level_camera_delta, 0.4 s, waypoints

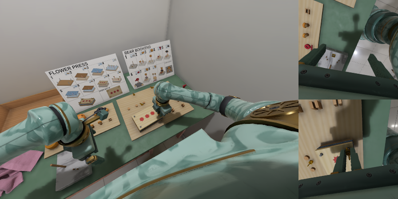R 67 537 307, 0 100 1, 54 1 -84, 12. L -203 409 94, 0 100 0, 55 0 -84, 110. Base. Camera 1441, 0 79 61, 100 0 0

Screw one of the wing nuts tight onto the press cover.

R500513501500500500488 L500500500 B500500500
